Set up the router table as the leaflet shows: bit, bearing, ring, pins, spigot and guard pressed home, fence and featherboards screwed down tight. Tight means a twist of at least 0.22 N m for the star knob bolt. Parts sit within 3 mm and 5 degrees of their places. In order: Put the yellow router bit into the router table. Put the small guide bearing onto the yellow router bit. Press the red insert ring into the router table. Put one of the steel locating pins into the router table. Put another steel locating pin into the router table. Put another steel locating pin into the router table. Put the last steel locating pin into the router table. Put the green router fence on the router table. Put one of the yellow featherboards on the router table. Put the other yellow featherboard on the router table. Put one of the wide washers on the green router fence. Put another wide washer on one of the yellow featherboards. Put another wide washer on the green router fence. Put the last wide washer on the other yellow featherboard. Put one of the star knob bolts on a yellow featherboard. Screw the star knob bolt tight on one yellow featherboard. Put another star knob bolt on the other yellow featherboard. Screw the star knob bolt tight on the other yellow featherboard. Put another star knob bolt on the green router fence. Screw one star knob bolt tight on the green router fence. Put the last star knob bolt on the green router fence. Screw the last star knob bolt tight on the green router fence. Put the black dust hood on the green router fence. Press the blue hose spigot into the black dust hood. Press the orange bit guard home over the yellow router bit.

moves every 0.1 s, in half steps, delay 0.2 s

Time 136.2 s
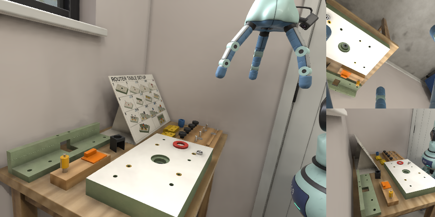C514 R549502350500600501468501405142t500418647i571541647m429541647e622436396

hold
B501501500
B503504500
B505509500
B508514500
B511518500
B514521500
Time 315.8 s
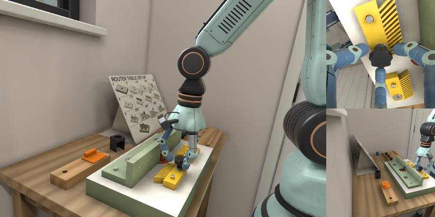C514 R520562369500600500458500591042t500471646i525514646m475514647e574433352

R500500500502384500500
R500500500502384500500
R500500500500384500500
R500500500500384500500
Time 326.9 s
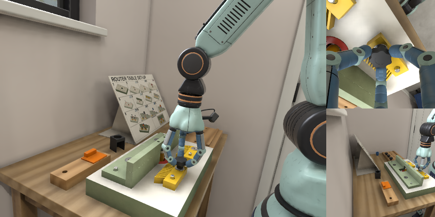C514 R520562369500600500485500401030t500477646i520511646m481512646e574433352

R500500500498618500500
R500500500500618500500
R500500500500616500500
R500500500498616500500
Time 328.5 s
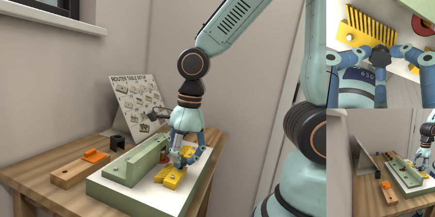C514 R519562369500600500554500584030t500477646i520512646m480511646e574433352

R500500500500618500500
R500500500500606500500
R500500500500564500500
hold
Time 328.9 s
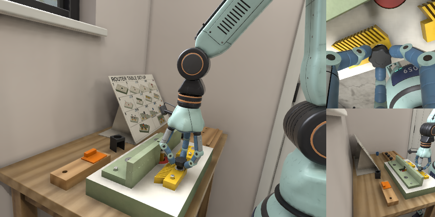C514 R520562369500600500599500512030t500477646i520512646m480511646e573433352

hold
hold
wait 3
R500502500
hold
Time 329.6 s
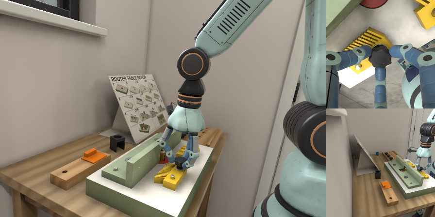C514 R520562369500600501600500494030t500477646i519512646m480511646e573433352

hold
Rt500509496i487493494m512493494
Rt500503499i496498499m504498499
Rt500499500i501501500m499501500
Rt500497500i503502500m497501500
Rt500497500i503502500m497501500
Rm498501500
Ri502501500m498501500
Rt500499500
R500498500500490500500t500499500i502500500m499501500
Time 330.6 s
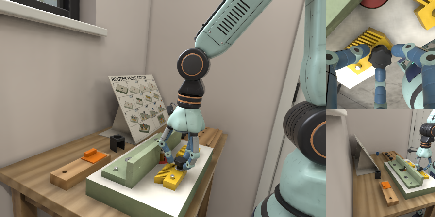C514 R520562369500600500600500494038t500473646i523514646m477513646e573433352

R500498500500448500500m499501500
R500500500500404500500t500499500
R500500500500388500500
R500500500500386500500
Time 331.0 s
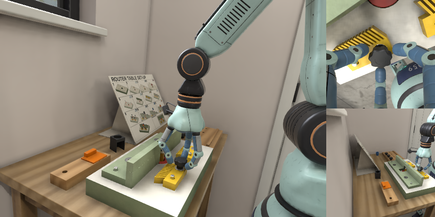C514 R520562369500600500598500522040t500472646i525514646m475514646e573433352

R500500500500384500500
R500500500500386500500
R500500500500386500500
R500500500500384500500
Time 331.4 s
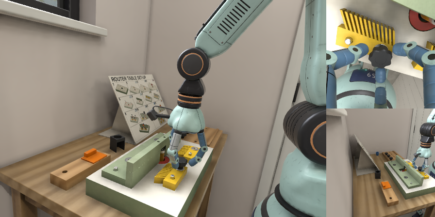C514 R520562369500600500546500589041t500471646i525514646m475514646e573433352

R500500500500384500500
R500500500500384500500
R500500500500386500500
R500500500500386500500
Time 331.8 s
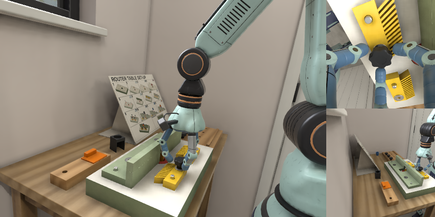C514 R520562369500600500460500592041t500471646i525514646m475514646e573433352

R500500500500384500500
R500500500500386500500
R500500500500386500500
R500500500500386500500
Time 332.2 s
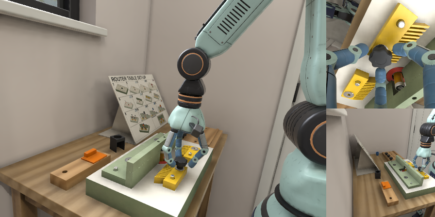C514 R520562369500600500404500528041t500471646i525514646m475514646e573433352

R500500500500384500500
R500500500502386502500
R500500500502386502500
R500500500500396500500
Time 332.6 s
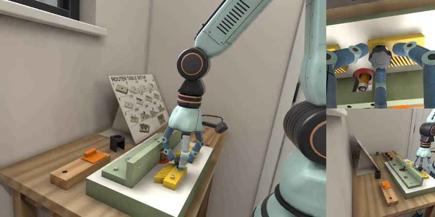C514 R520562369500600500417500444041t500471646i525514646m475514646e573433352

R500500500500438500500
R500500500500480500500
hold
hold
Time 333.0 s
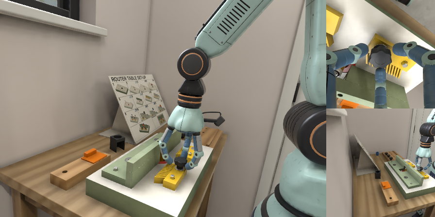C514 R520562369500600500463500407041t500471646i525514646m475514646e573433352

Rt500506500i494497500m506497500
Rt500511500i490495500m510494500
Rt500508500i493496500m507496500
Rt500506497i491495496m509495496
R500502500t500516491i479488487m521488487
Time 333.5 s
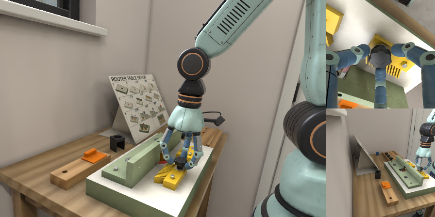C514 R520562369500600500463500407033t500476647i521512647m479512647e573433352

Rt500525485i469482477m531482477
R500500500500510500500t500524487i471483479m530483479
R500500500500552500500m529483480
R500498500500592500500
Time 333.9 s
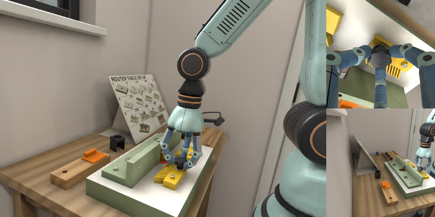C514 R519562369500600500463500407029t500477646i519511646m480511646e573433352

R500498500500610500500
R502500500500612500500
R502498500498612500500
R500498500498614500500
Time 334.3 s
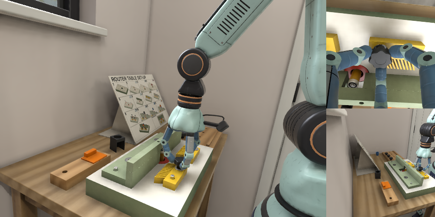C514 R519562369500600500418500443029t500477645i519511646m481512646e573433352

R500500500498612500500
R500498500500610500500
R500498500500612500500
R500500500498612500500
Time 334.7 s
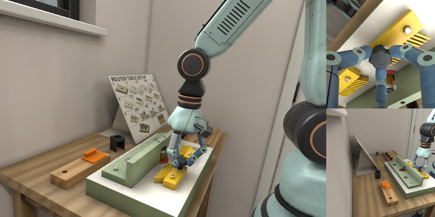C514 R519563369499600500403500525029t500477645i519512646m481512646e573433352

R500498500498612500500
R500498500500606500500
R500500500500586500500
R500498500500564500500
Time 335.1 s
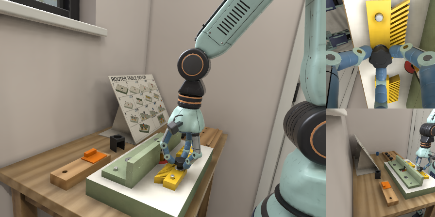C514 R520563369500600500454500589029t500477645i520511646m481512646e573433352

R500498500500556500500i471483480m527482481
R500498500500554500500
R500498500500552500500
R500498500500552500500
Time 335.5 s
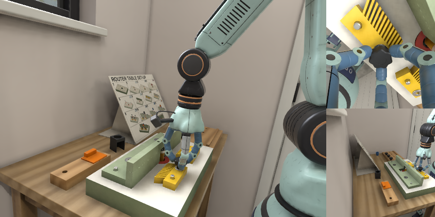C514 R520563369500600500508500600029t500477645i520511646m482512645e573433352

R500498500500552500500m526481481
R500498500500554500500
R498498500500554500500
R498498500500550500500i469486480m524479482
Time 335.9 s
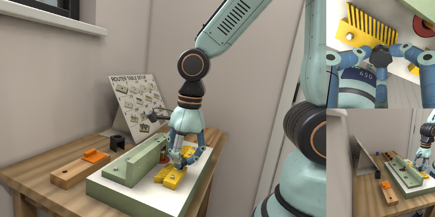C514 R520563369500600501546499589029t500477645i521510646m482513645e573433352

R500498500500538500500i468488480m523476481
R500498500500524500500i467491480m521474481
R500498500500520500500
R500498500500520500500m521473481
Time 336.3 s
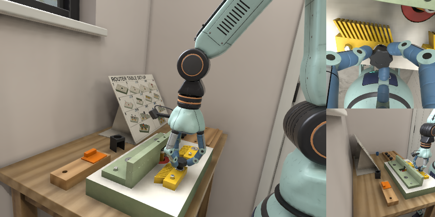C514 R520563369500600501574500567029t500478645i522506645m484516645e573433352

R500498500500518500500i466492480m520472481
R500498500500518500500
R500498500500520500500
R500498500500520500500t501523488i466493480m520471481
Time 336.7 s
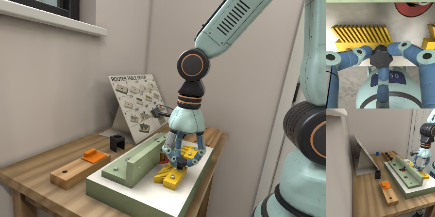C514 R520563369500600500583500556029t500478645i522507645m484515645e573433352

R500498500500520500500
R500500500500496500500i465494480m519470480
hold
hold
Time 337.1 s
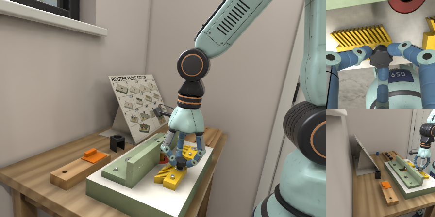C514 R520563369500600500589500545029t500477645i521507645m484515645e573433352

Rt501523488i467494481m521470480
hold
R500500498500498500500t501514493i481493490m516481488
R500500498500492500500t500503499i496499499m503496499
R500500498500490500500t500498500i501501500m499501500
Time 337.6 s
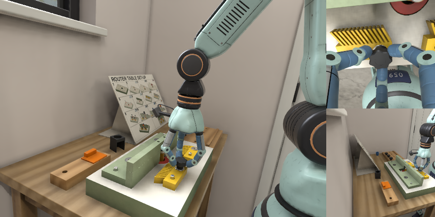C514 R519563369500600500586500550029t500477645i520509645m482514645e573433352

R500498498500494500500t500497500i503502500m497502500
R502490500t500496500i503502500m496501500
R502470500
R503452514500496500500i502502500m497501500
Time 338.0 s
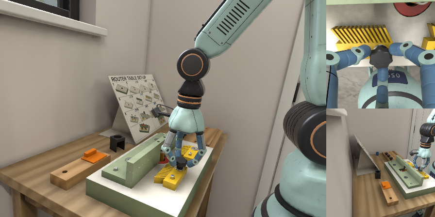C514 R519562369500600500583500556034t500475646i523510646m481516646e573433352

R509440541500484500500t500498500i502503500m497500500
R516442571500472500500t500498501i502504501m497500501
R519464593502458500500t500498501m497499501
R520486605502448498500t500498501
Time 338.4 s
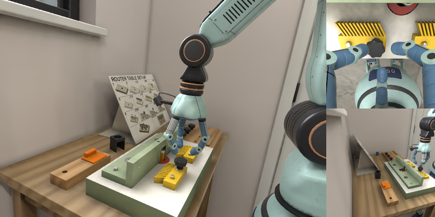C514 R521553373500600500580500560040t500472646i525512646m477516646e581432349

R523500611502440498500
R523506611502436500500i500501500m499500500
R525506610502430500500
R525506610504426498500
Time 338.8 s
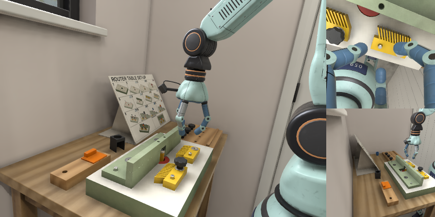C514 R525548394500600499552501585044t500470647i527515647m474515647e577433348

R523508611504422498500
R523508611504420500500
R525508610502422500500
R525508608502422500500
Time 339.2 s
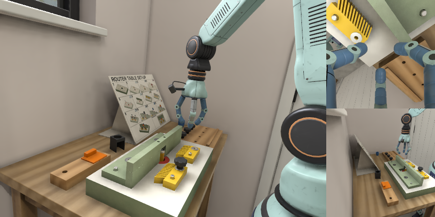C514 R530549418500600499500501600045t500469647i526515647m473515647e567435358

R525508610504422500500
R525508608504426498500
R523508609502430498500
R523512609502434500500
